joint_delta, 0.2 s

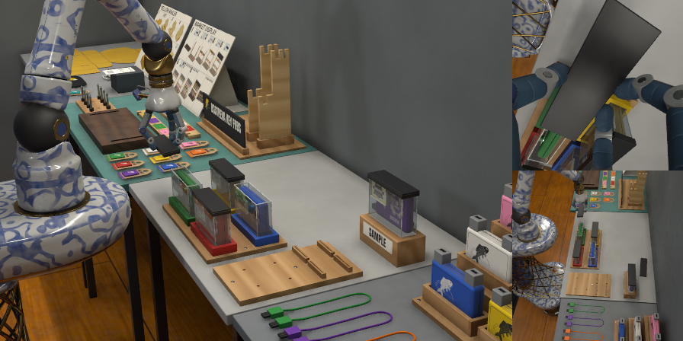R joints -41 21 -5 116 1 43 35, 387 237 150, 2 -1 -100, 100 0 2, 38, tips 0 -36 147, 15 16 142, -15 16 142. Torso joints 548. Base. Camera -115 -1612 780, 35 87 -35, 92 -39 -4

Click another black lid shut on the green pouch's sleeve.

R534435478551476509460485t500523493i492487494m509487494 B500500500
